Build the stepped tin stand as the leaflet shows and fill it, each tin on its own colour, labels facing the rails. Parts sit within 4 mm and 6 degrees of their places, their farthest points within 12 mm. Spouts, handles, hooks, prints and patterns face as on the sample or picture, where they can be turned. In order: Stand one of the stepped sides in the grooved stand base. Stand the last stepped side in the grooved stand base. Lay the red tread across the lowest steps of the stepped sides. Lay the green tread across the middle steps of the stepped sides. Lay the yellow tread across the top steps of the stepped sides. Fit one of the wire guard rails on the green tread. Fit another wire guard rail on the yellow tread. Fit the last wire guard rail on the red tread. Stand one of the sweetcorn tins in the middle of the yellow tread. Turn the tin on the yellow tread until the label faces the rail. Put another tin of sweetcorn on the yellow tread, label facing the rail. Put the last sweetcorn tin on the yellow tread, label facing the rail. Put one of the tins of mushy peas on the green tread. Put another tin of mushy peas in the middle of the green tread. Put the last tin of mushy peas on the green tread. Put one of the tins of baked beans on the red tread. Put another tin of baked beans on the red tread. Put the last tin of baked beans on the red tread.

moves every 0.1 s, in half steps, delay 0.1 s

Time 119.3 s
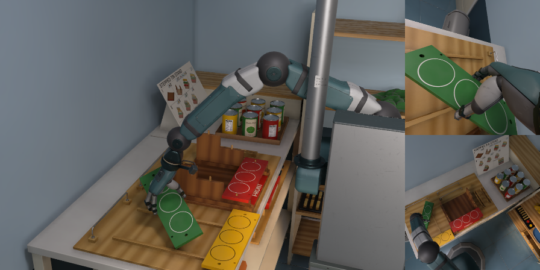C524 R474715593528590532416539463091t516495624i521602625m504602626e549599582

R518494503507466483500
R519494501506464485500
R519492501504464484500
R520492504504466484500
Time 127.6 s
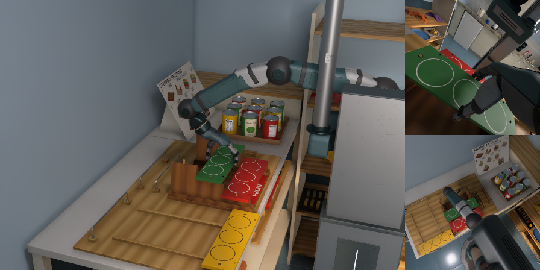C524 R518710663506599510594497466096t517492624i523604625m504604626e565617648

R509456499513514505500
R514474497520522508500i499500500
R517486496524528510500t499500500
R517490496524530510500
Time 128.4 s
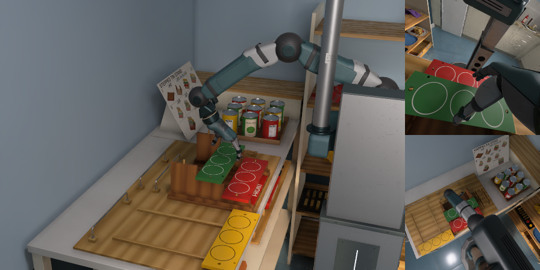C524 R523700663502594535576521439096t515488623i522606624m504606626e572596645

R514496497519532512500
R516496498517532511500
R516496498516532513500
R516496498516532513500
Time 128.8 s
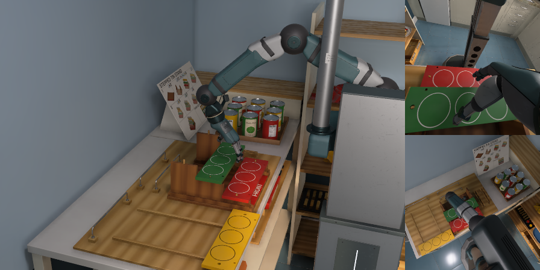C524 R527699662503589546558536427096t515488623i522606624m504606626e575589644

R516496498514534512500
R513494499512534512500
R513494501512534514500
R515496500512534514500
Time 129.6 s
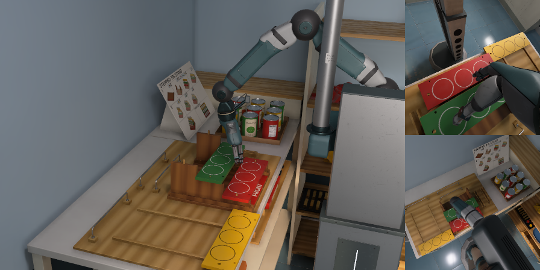C524 R533697662514581558509557418096t515488623i522606624m504606626e583578643

R515494500507536514500
R514494502505536513500
R513494501505536515500
R513494499505536515500
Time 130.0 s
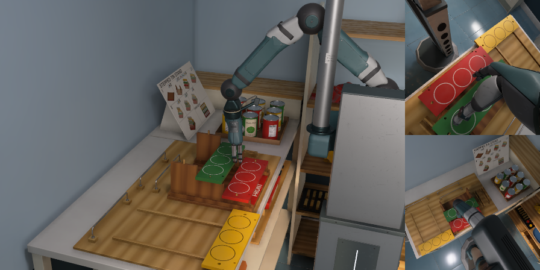C524 R536696662521579557482560422096t515488623i522606624m504606626e588573643

R515494500503534514500
R514494502503534514500
R514496502502536516500
R515494500500536515500
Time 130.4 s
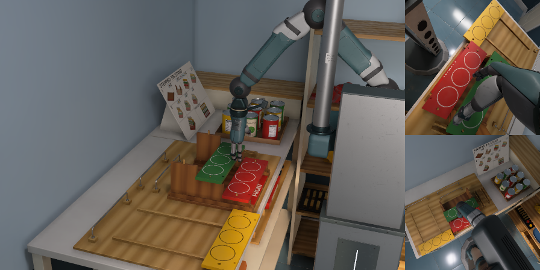C524 R539695662526581553456559432096t515488623i522606624m504606626e593569643

R515494500500534515500
R515494500500534515500
R515494500498536516500
R514494502498536516500
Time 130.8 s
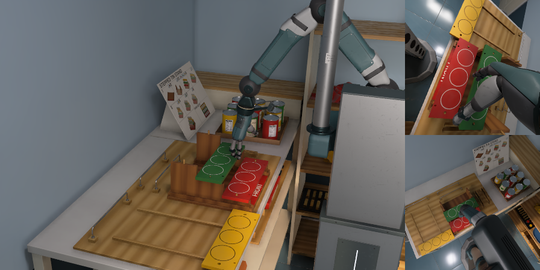C524 R542694661530584545434552446096t515488623i522606624m504606626e597565643

R514494502498534516500
R517494501496534516500
R517494501495534517500
R516494502495534517500
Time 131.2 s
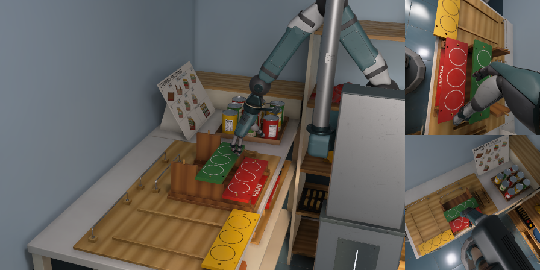C524 R545693661530589535416542465096t515488623i522606624m504606626e603562643

R516494502495534517500
R516494502493534517500
R517494501493534517500
R517496501492532518500
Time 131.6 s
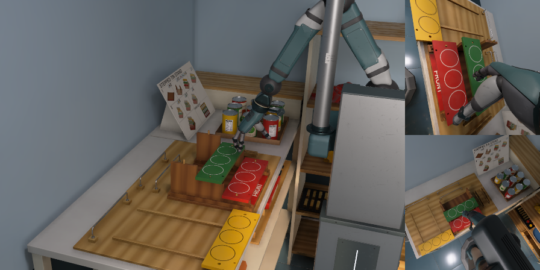C524 R549692661526594524406530486096t515488623i522606624m504606626e607559643

R518500503492532518500
R518504503490532518500
R518508503490532520500
R519516501490532520500
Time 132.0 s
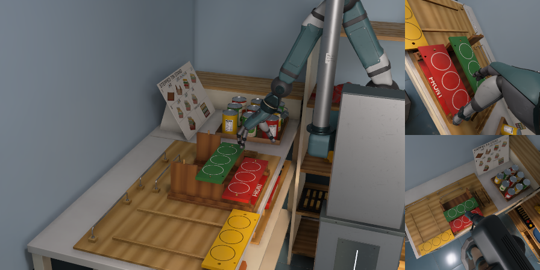C524 R552692661517598513402516507096t515488623i522606624m504606626e610558643

R519528501490530520500
R518544503490530520500
R514572504490526518500
R510592502492520514500
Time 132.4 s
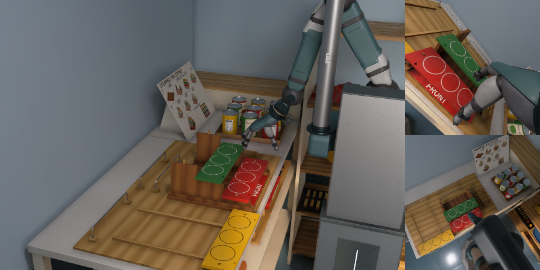C524 R555700661504600503404503529096t515488623i522606624m504606626e601563648

R506590500
R504570500
R502540501
hold
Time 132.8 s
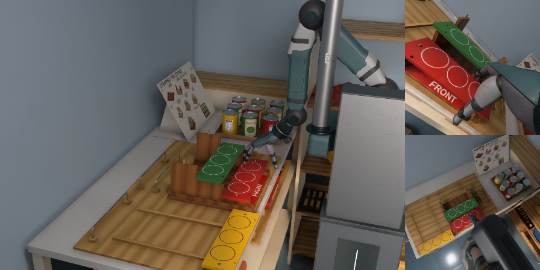C524 R556717661500600500406500535096t515488623i522606624m504606626e587576653

R500500500
hold
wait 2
B498500500
B491500500
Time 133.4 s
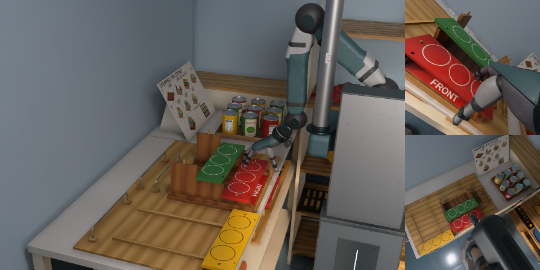C524 R556717661500600500406500535096t515488623i522606624m504606626e587577653

R500500500500502500500 B480500500
B469500500
B459500500
B450500500
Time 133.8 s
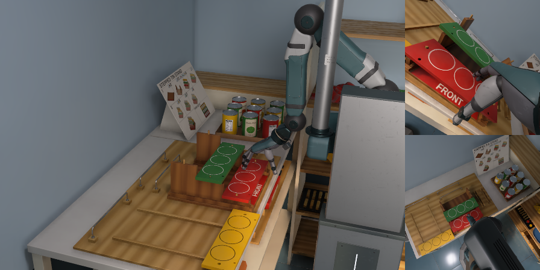C524 R553717652500600500406500535096t515488623i522606624m504606626e583577642

B443500501
B437500501
B434500501
B431500500
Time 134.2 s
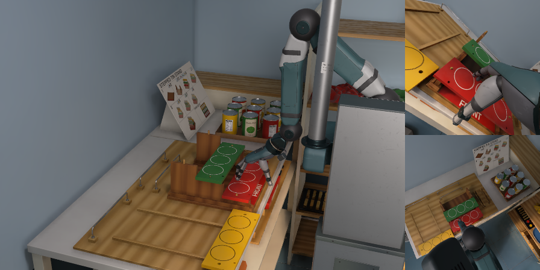C524 R545717629500600500406500535096t515488623i522606624m504606626e575577618

B430500500
B430500500
B433500500
B438500501
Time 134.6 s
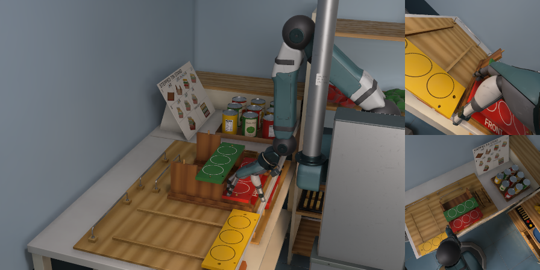C524 R535717601500600500406500535096t515488623i522606624m504606626e565577590

B444500501
B451500500
B460500500
B469500500
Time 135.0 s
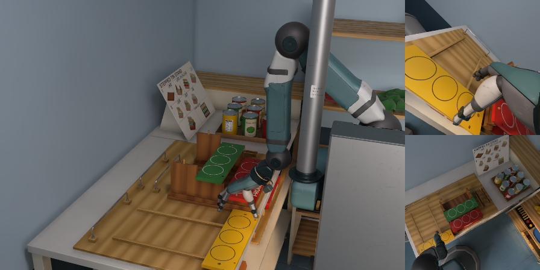C524 R527717579500600500406500535096t515488623i522606624m504606626e558577570

B480500500
B491500500
hold
hold
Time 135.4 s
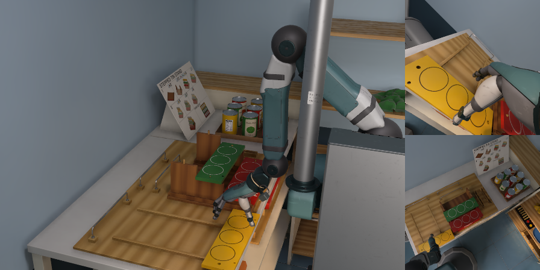C524 R525717573500600500406500535096t515488623i522606624m504606626e556577565

hold
hold
R500522500500500500500
R500544500
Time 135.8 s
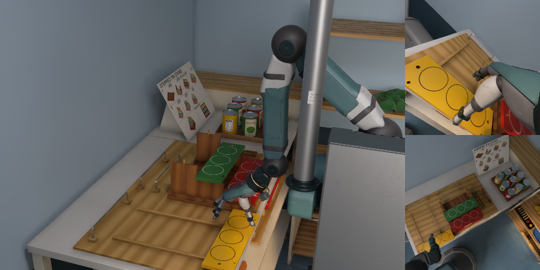C524 R525718573500600500406500535096t515488623i522606624m504606626e555578566

R500558500
R501558498
R501548498
R500536500
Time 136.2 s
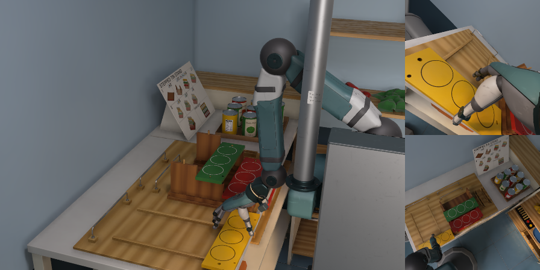C524 R525729573500600500406500535096t515488623i522606624m504606626e547590568

R500528500
R500522500
R500512500
R502504501
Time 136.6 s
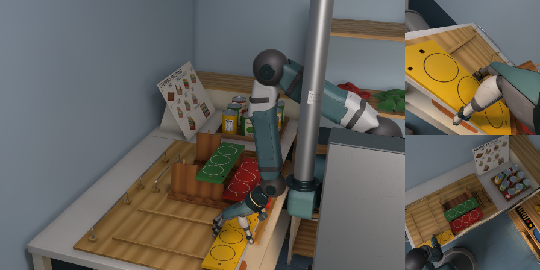C524 R525735573500600500406500535096t515488623i522606624m504606626e545595569

hold
hold
Rt500504501i500495501m500496499
hold
Rt500504501i500494501m500496500
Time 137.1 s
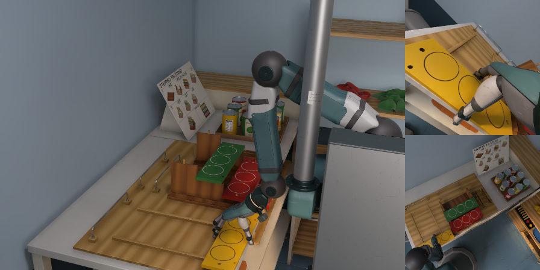C524 R525735573500600500406500535096t515490624i521603625m504603625e545595570

Ri500499501m500494501
Rt500508502i500495501m500497500
Rt500519503i499487502m500495500
Rt500530503i499479503m500492500
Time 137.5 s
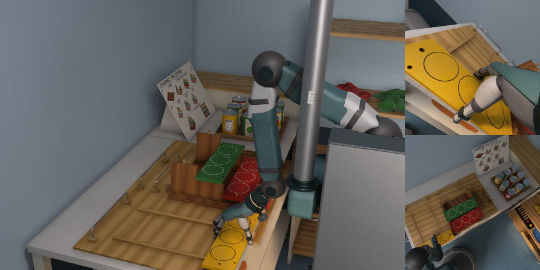C524 R525735573500600500406500535096t516490624i521603625m504600625e545595570

Rt500533503i499480502
Rt501533503
R500502500t501532503m500493501
Rm500491501
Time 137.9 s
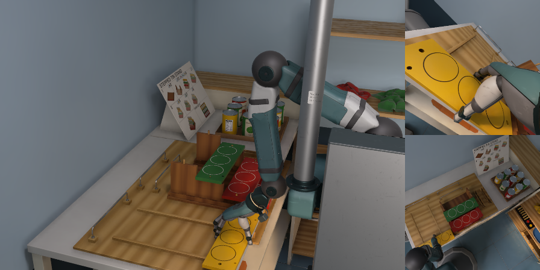C524 R525735573500600500406500535093t515492624i521600625m504600625e545595570

hold
hold
R496484500
R488468502
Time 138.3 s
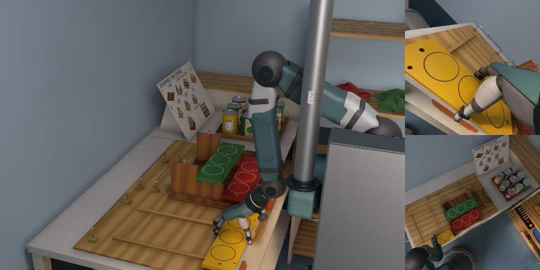C524 R525734573500600500406500535093t515493624i521600625m504601625e545594569

R465454505
R443446511497500501500
R427440515
R418438516
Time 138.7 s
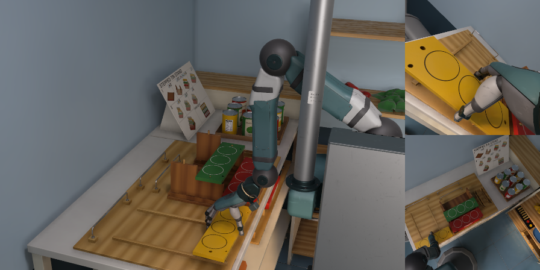C524 R514724575500600499406500535093t515493624i521600625m505601625e551583566

R413438516498498499500
R408438518
R405436519
R407436520499500502500
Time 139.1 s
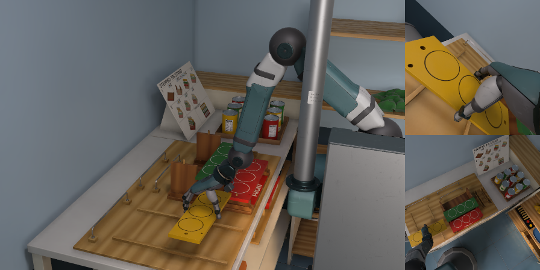C524 R495711579501600498406501534093t515493624i521600625m504601625e555577563

R410436519
R411438517
R413440516499498502500
R420444515
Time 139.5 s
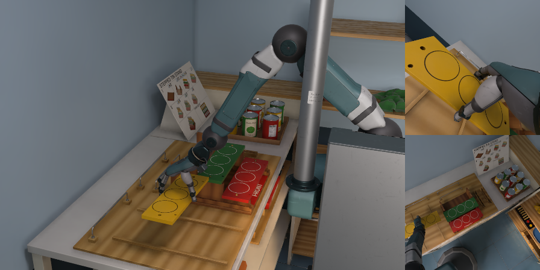C524 R476699583500600497406501534093t515493624i521600625m504601625e556576562

R432452513
R445462512
R469478507
R488490502
